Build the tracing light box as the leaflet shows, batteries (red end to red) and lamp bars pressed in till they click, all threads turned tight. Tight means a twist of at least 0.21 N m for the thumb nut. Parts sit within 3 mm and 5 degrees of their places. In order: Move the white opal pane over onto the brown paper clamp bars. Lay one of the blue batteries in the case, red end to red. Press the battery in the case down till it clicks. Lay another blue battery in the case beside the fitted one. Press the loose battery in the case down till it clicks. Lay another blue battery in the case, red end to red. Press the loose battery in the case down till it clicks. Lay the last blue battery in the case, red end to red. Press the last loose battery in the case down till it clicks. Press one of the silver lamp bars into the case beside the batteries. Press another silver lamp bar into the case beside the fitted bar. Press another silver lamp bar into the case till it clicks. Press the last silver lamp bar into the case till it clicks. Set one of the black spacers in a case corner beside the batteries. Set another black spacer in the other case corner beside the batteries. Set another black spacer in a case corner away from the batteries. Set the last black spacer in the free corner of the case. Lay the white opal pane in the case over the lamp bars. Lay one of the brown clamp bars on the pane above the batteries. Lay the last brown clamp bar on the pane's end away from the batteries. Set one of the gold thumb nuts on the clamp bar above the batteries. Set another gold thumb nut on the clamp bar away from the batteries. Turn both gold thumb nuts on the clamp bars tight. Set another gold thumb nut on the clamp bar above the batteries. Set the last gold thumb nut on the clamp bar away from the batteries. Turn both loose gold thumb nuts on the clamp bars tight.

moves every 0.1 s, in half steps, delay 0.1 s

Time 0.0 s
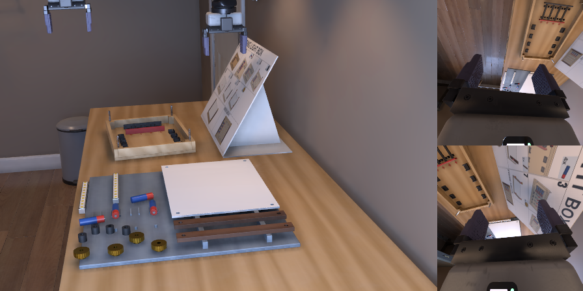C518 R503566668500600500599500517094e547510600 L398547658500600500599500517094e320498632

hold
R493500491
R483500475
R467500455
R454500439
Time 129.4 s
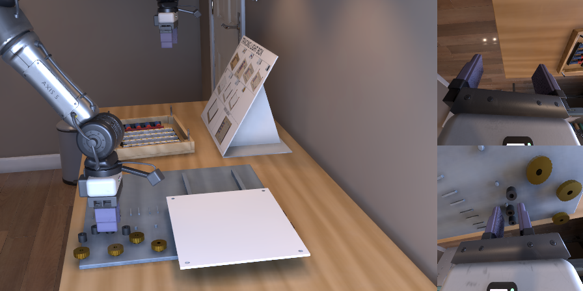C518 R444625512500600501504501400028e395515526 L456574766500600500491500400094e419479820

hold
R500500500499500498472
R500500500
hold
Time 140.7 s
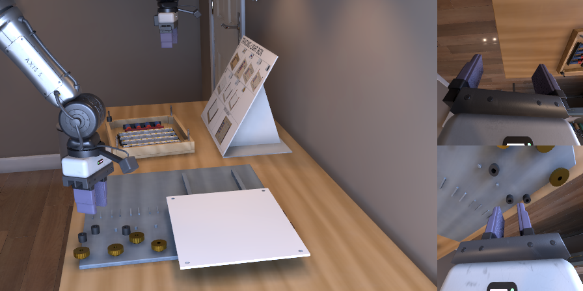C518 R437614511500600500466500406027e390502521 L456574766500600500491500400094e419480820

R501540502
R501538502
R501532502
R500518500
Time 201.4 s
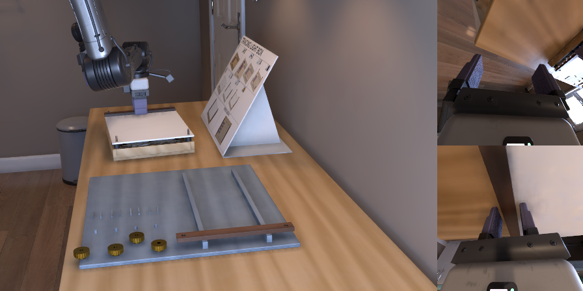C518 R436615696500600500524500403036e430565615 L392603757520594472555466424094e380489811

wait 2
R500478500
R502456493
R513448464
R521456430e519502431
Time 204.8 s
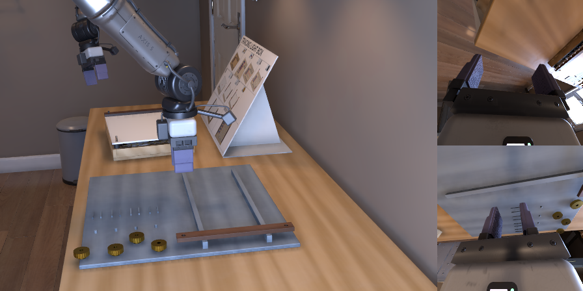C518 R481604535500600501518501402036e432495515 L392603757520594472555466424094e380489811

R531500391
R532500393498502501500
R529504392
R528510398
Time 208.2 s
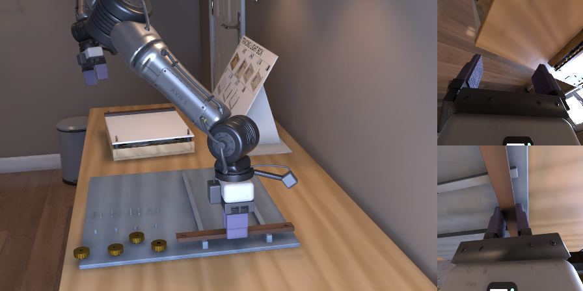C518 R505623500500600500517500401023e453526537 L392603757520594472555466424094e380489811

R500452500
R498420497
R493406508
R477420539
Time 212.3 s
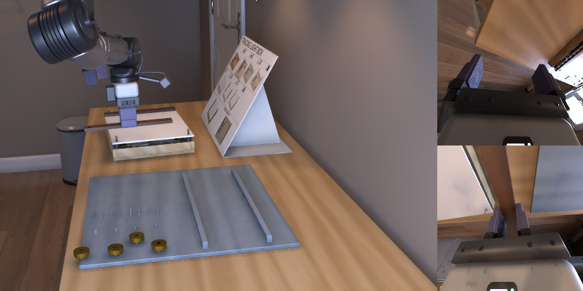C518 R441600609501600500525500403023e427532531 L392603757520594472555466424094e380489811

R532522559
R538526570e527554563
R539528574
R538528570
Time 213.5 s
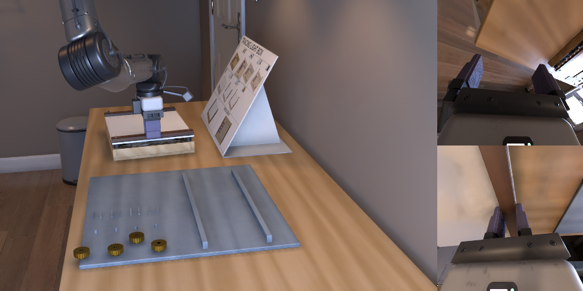C518 R453615630500600500525500403023e433550553 L392603757520594472555466424094e380489811

R500502500
hold
hold
R500502500500500500513
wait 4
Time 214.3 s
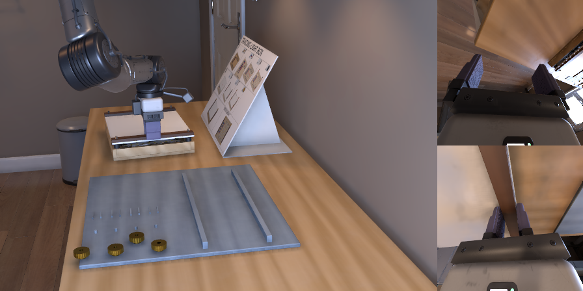C518 R453615630500600500525500403030e433550553 L392603757520594472555466424094e380489811

hold
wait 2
R499478498
R499456493500496500500
R503448465500488500500
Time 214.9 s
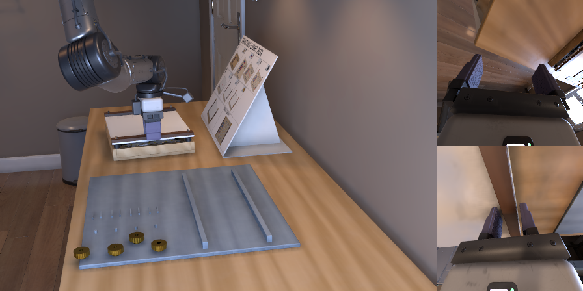C518 R453612630500600500525500403036e434549552 L392603757520594472555466424094e380489811

R504454435500476500500
R506470411500468500500
R507490400500464500500
R506500398500464500500
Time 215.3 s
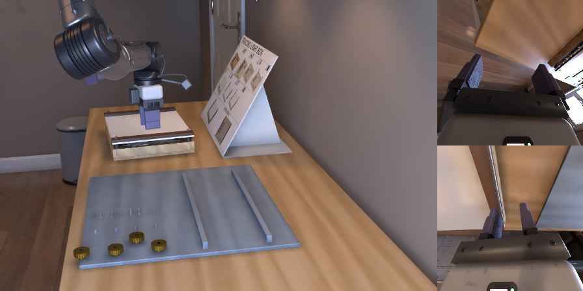C518 R453605618500600500539500408036e435540541 L392603757520594472555466424094e380489811

R504500397500464500500
R504500397500462500500
R506500395500462500500
R506500395500464500500
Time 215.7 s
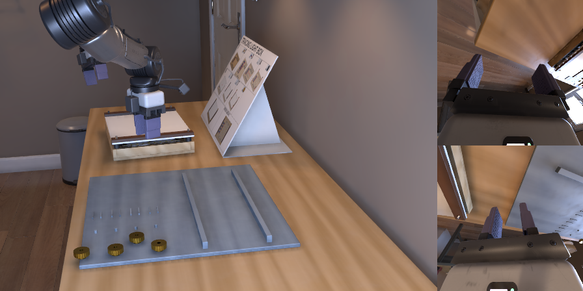C518 R454604597500600500563500422036e434522526 L392603757520594472555466424094e380489811

R506500395500464500503
R507500397500462500500
R506500398498462501500
R506500398498462501500
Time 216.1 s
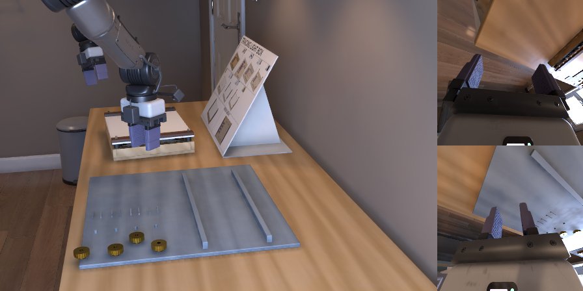C518 R456604574500600501581500442036e433504517 L392603757520594472555466424094e380489811

R504500397500464500500
R504500397500464500500
R506500398500462500500
R507500397500462500500
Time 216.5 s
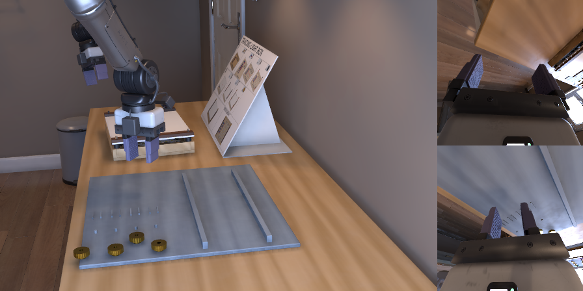C518 R456605553500600500594500466039e431491513 L392603757520594472555466424094e380489811

R506500395500462500500
R504498397500462500500
R506498398499462498500
R506500398499462498500
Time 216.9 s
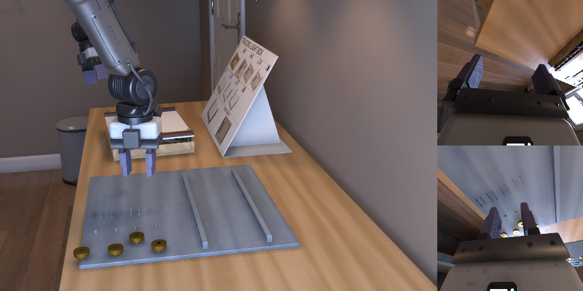C518 R458604528500600501600500496039e430482512 L392603757520594472555466424094e380489811

R505502401498464501500
R505514404498464501500
R505528414500466500500
R502540442500476500500
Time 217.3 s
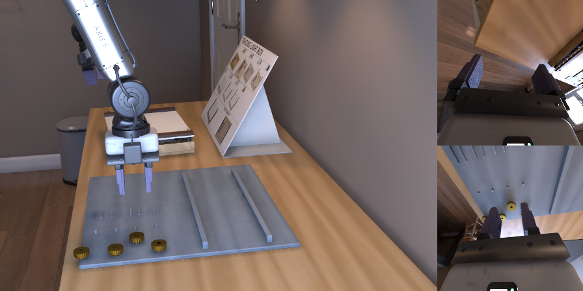C518 R459606507500600500598500522039e430485512 L392603757520594472555466424094e380489811

R502546473
R499534493500496500500
hold
hold
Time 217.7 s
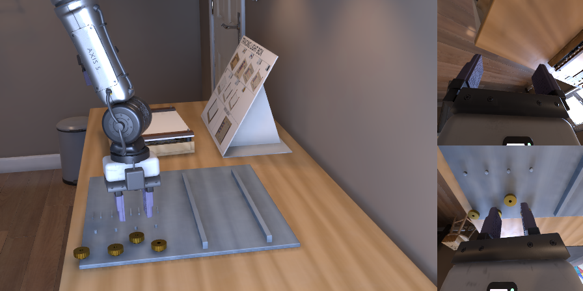C518 R459614501500600500595500530039e430492514 L392603757520594472555466424094e380489811

hold
hold
hold
hold
R501512502
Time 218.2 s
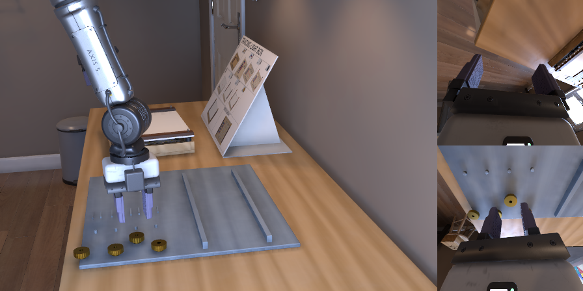C518 R459614501500600500595500530039e430492513 L392603757520594472555466424094e380489811

R501526502
R501538502
R500542500e507540512
R500540500
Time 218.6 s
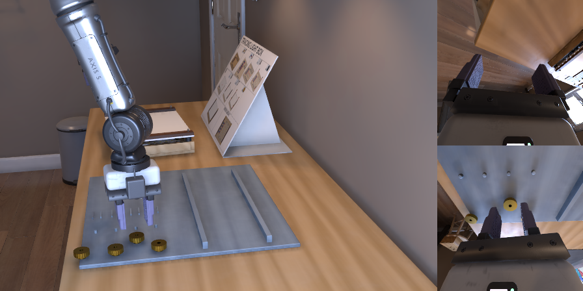C518 R459620501500600500595500530039e431499515 L392603757520594472555466424094e380489811

R503532500
R500518500
hold
hold
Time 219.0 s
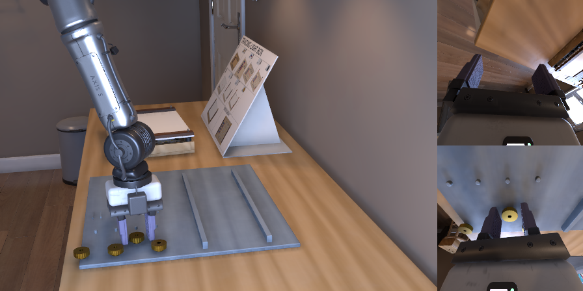C518 R459625502500600500595500530039e431504517 L392603757520594472555466424094e380489811

R499500498500500500461
hold
R500500500
hold
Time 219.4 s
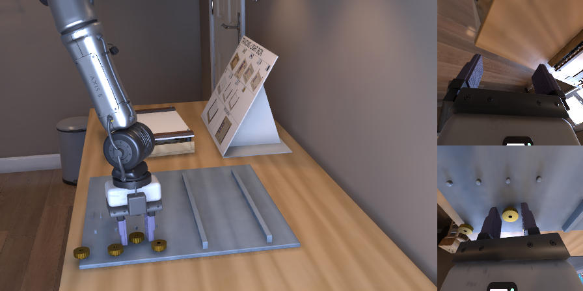C518 R459625501500600500595500530035e431504517 L392603757520594472555466424094e380489811

hold
hold
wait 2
R500478500
R500450500
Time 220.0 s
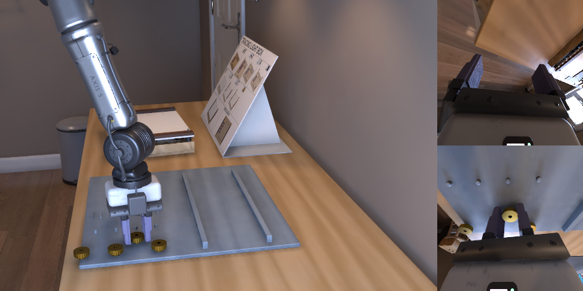C518 R459625502500600500596500530026e431502516 L392603757520594472555466424094e380489811

R501418502
R500406513500496500500
R500424548500486500500
R500456587501474502500
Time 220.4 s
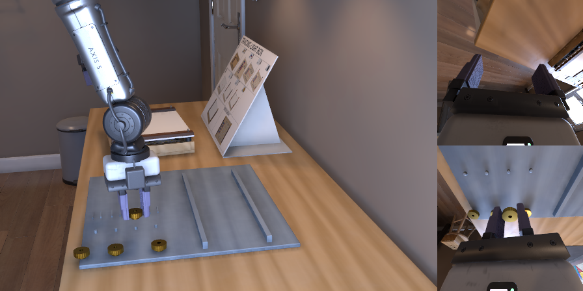C518 R459608503500600499595500532026e430484512 L392603757520594472555466424094e380489811

R500484612503468500500
R500496615502466499500
R500500615500466500500
R500500615500466500500
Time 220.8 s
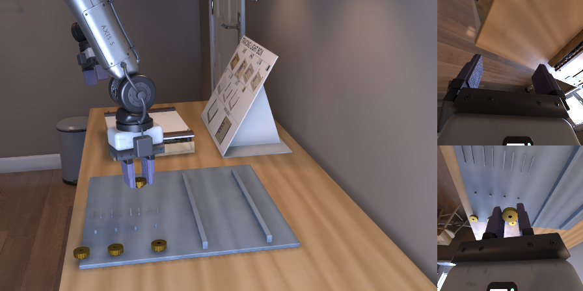C518 R459604526500600500585500553026e430484512 L392603757520594472555466424094e380489811

R500502615500466500500
R499502614500466500500
R499500614501466502500
R499500614501466502500
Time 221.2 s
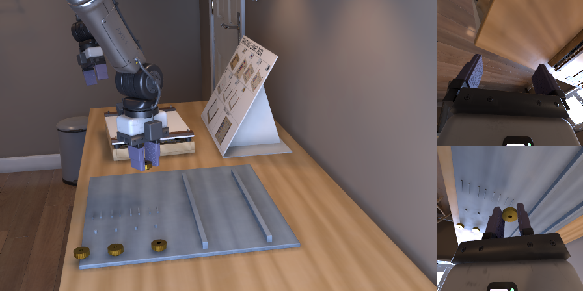C518 R459605550500600500569500572026e432492514 L392603757520594472555466424094e380489811

R499502614500466500500
R500502615502466499500e526564526
R500500615502466499500
R500500612500466500500
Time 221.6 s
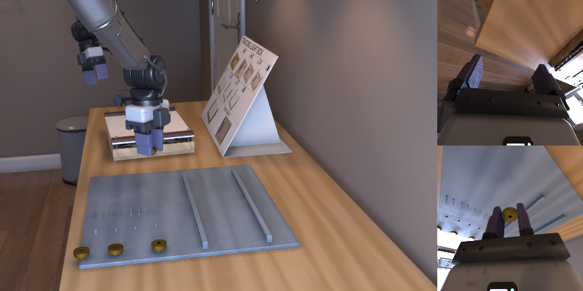C518 R459605575500600500549500587026e437506519 L392603757520594472555466424094e380489811

R497502612500466500500
R499500614500466500500
R500500615500466500500
R500500615501466502500
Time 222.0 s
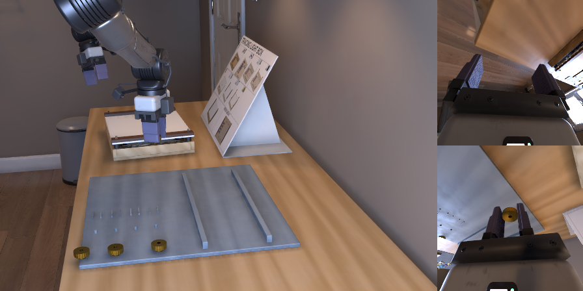C518 R459605599500600500526500597026e444522530 L392603757520594472555466424094e380489811

R499502614500466500500
R499500614500466500500
R499500614500468500500
R499500614500468500500
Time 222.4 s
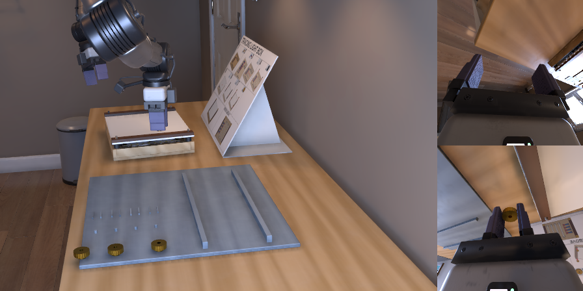C518 R459605620500600500504500600026e450534542 L392603757520594472555466424094e380489811

R499500614500466500500
R500500612500466500500
R500500612500466500500
R499500614501466502500
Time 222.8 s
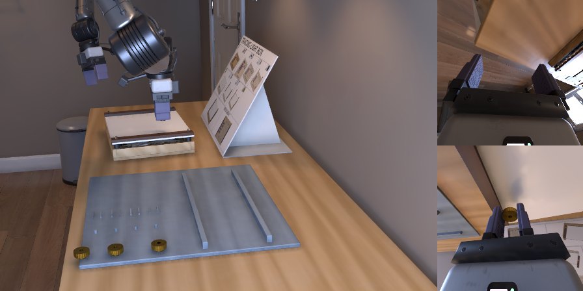C518 R459605647500600500476500597026e461546569 L392603757520594472555466424094e380489811

R499500614501466502500
R499500614500466500500
R499498614502466499500
R499498614502466499500
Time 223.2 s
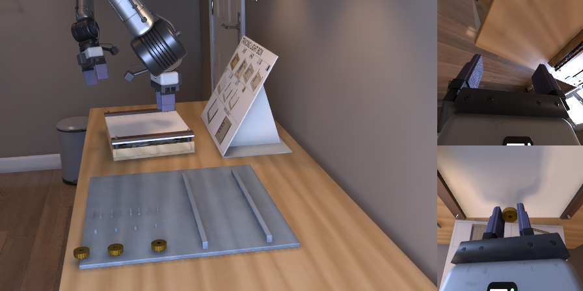C518 R459605671500600500452500588026e467549594 L392603757520594472555466424094e380489811

R500500612500466500500
R501500610500468500500
R501498597502472499500
R498498578502478499500
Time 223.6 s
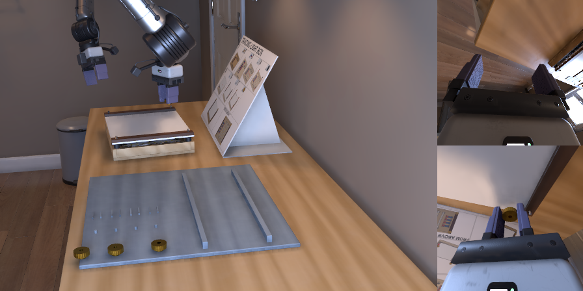C518 R460605692500600499435500576026e470547612 L392603757520594472555466424094e380489811

R498500542500488500500
R498500514
hold
hold
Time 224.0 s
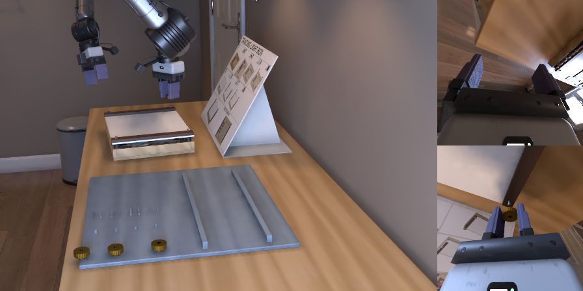C518 R459605703500600500427500568026e469546623 L392603757520594472555466424094e380489811

hold
hold
hold
R502516499500498500500
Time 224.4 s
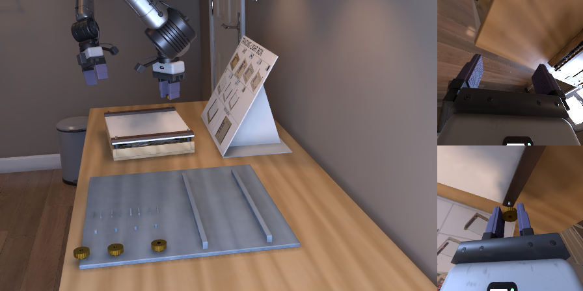C518 R459605703500600500427500568026e469546623 L392603757520594472555466424094e380489811

R502530499
R499530498e484512500
R498522501
R500512500
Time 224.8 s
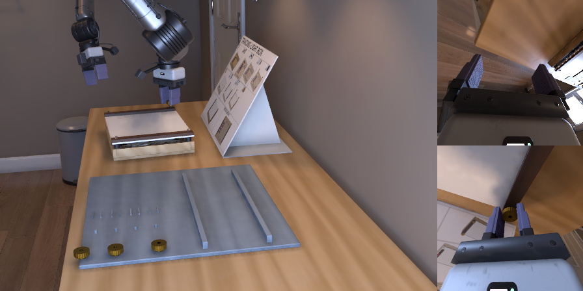C518 R459611703500600500426500568026e467547623 L392603757520594472555466424094e380489811

hold
hold
R500502500500546500500
R500502500500594500500
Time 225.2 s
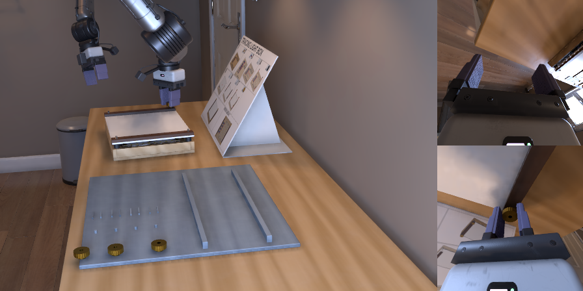C518 R459611703500600500435500576026e465549623 L392603757520594472555466424094e380489811

R500502500500614500500
R500502500500608500512
R500502500500570500500
hold
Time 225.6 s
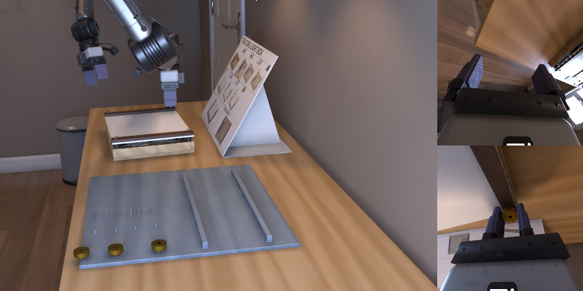C518 R459611703500600500496500600026e458554622 L392603757520594472555466424094e380489811

hold
hold
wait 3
R501480494500502500500 L500500500497490502500
R501462482500504500500 L500500500497482505500
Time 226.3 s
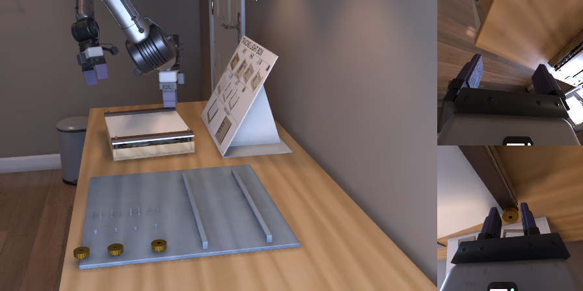C518 R459611702500600500501500600038e457554621 L392603757520594472556466424094e380489811

R504464448500508500500 L500500500495478507500
R507480413500512500500 L500500497495478507500
R506492393500516500500 L499500498495478507500
R507498390500518500500 L500500500495478507500
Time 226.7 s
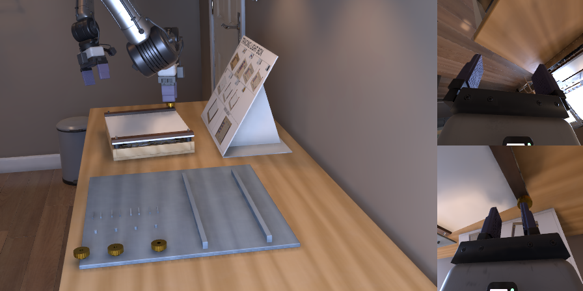C518 R460605693500600500506500600038e458555611 L392603757520594472567466434094e380489811

R507500390500518500500e485502392 L501500502495478507500
R507502390500516500500 L503500498497480505496
R505502388498516501500 L517502483499486506500
R507500390498518501500 L537502470504494505490
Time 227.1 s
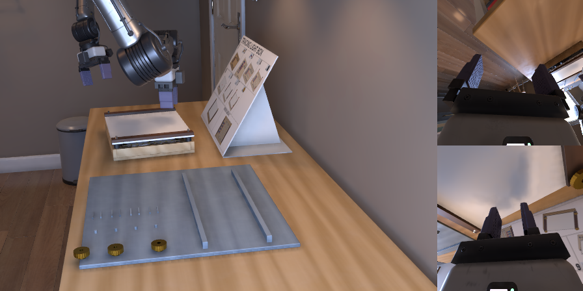C518 R461604669500600501519499598038e456555587 L392603757520594472578468447094e379489811

R508500391500518500500 L561502454507500505500
R507502390500516500500 L572502443508502507485
R507502390500516500500 L578502435509502508500
R508500391500516500500 L581502435511500507493
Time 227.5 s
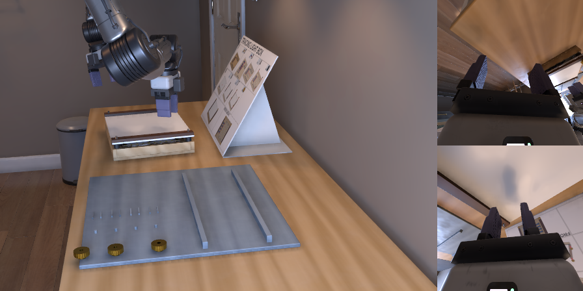C518 R462605646500600500531500595038e452550565 L403603748517596476581473447076e384496810

R507500390498518501500 L584502435511500507500e571568479
R507500390498518501500 L582502437511500507493e578566473
R507500390500516500500 L582502437511500507500e583564467
R507500390500516500500 L580502436509500508494e584562461
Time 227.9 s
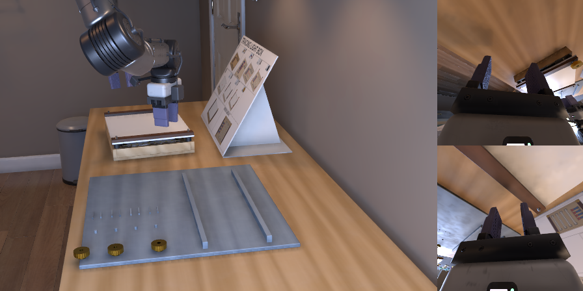C518 R464604623499600500543500590038e446539545 L421604734512598484582481445062e398510806

R507500390500518500500 L583502434508500507500e586558454
R508500391500518500500 L582502437509500505493e587552448
R507500390500516500500 L582502437511500507500e589548442
R507500390500516500500 L582502437511500507493e588542437
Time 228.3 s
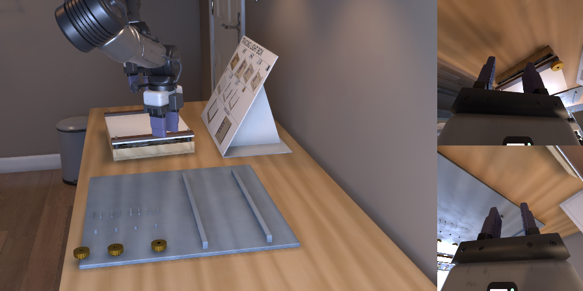C518 R465604596500600500555500583038e438520526 L440604719506599491582490444049e421525793

R508500391500516500500 L580502436509500505500e586534434
R508500391500518500500 L575502440508500507497
R505500391500518500500 L561508454507500505500
R507500390500516500500 L542512469505498503500
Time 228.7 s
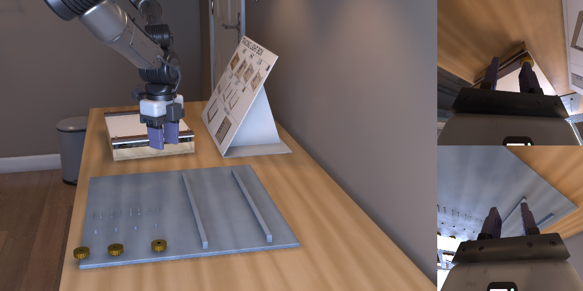C518 R466604573500600501565500576038e434504518 L456605706501600498583498444039e437531780

R506500393500516500500 L519508485
R505500391500516500500 L506502495
R505500391498516501500
R505500391497518500500
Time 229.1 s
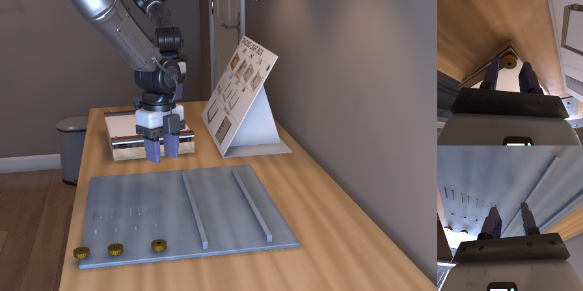C518 R467604550500600501574500567038e432492514 L460606703500600500583500445039e439533777

R508500391499518498500
R507500390500516500500
R507500390500516500500
R506500393500516500500
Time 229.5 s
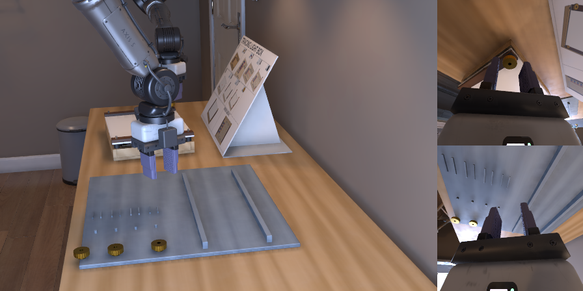C518 R468605529500600500581500559038e431487513 L460606703500600500583500444039e439533777

R506500393500518500500
R506502393500518500500
R507514397500516500500
R506530411500514500500
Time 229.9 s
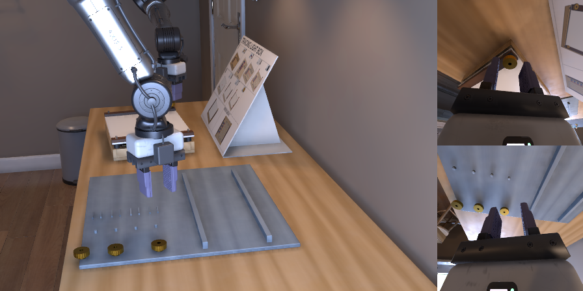C518 R470605506500600501588500548038e431487513 L460606703500600500583500444039e439533777

R502542445
R498546476498504501500
R499532496
hold
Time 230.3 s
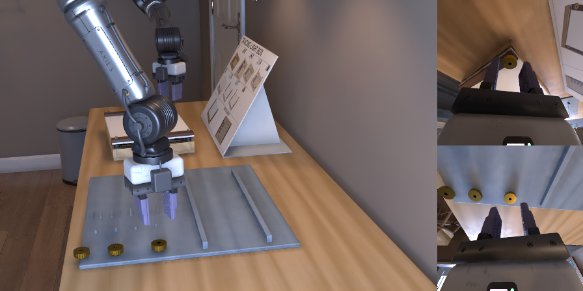C518 R470612493500600501591500542038e431498515 L460606703500600500583500444039e439533777

hold
hold
hold
hold
hold
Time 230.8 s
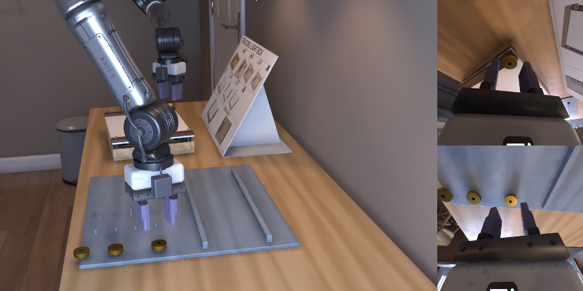C518 R470614493500600500591500542038e431499516 L460606703500600500583500444039e439533777

hold
hold
hold
L499500498
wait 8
R500514500
R500528500
R501538502 L500500500
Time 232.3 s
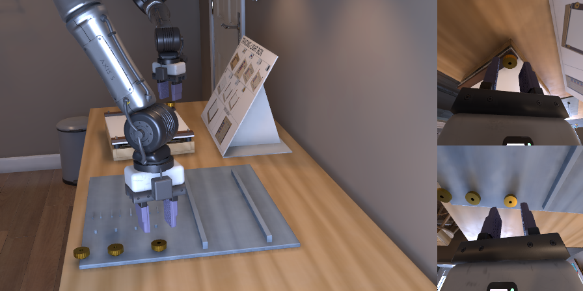C518 R470616493500600500591500542038e431500516 L460606702500600500583500444039e439533777

R501540502
R500538500
R500532500
R500518500
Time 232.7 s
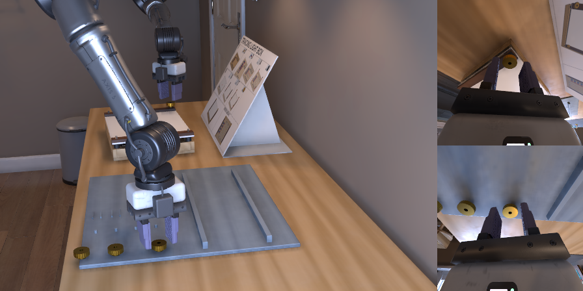C518 R470624493499600500591500542038e432509519 L460606702500600500583500444039e439533777

R500506500
hold
R500500500500500500462
hold
hold
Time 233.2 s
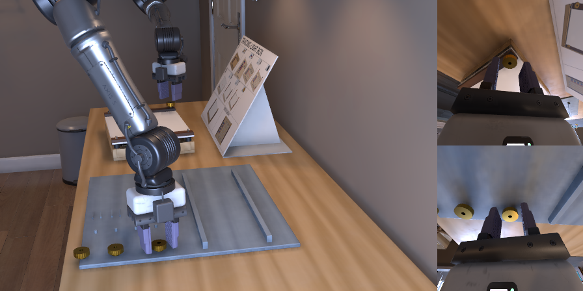C518 R470625493500600500591500542038e432512520 L460606702500600500583500444039e439533777

hold
hold
hold
hold
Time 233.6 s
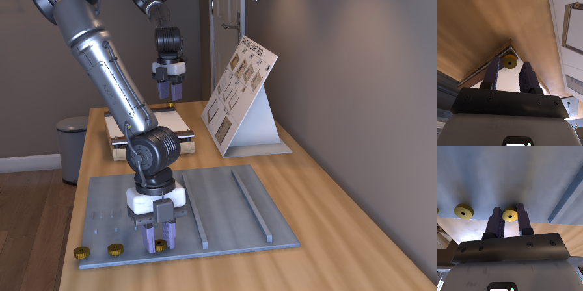C518 R470625493500600500591500542026e432512520 L460606702500600500583500444039e439533777

hold
R500478500
R500454500
R499422498500498500500
R496408508500496500500
